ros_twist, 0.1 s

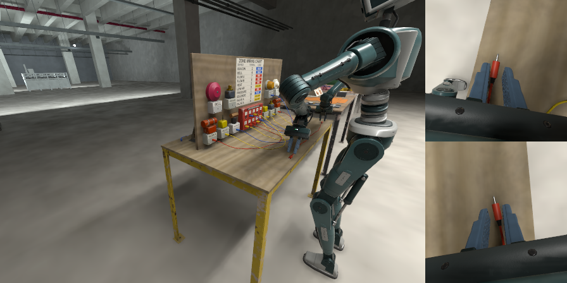R 260 -465 37, 5 -50 -87, -99 -12 1, 20. L 236 300 37, -2 50 -87, 100 5 0, 20. Base. Camera -8 1164 420, 62 -69 -37, -75 -66 -2

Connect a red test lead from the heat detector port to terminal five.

right_twist: {linear: {x: 0.002, y: -0.002, z: -0.036}, angular: {x: 0.00, y: 0.00, z: 0.00}}
right_gripper: {position: 0.020}
left_twist: {linear: {x: 0.000, y: -0.005, z: -0.047}, angular: {x: 0.00, y: 0.00, z: 0.00}}
left_gripper: {position: 0.020}
cmd_vel: {linear: {x: 0.000, y: 0.000}, angular: {z: 0.00}}
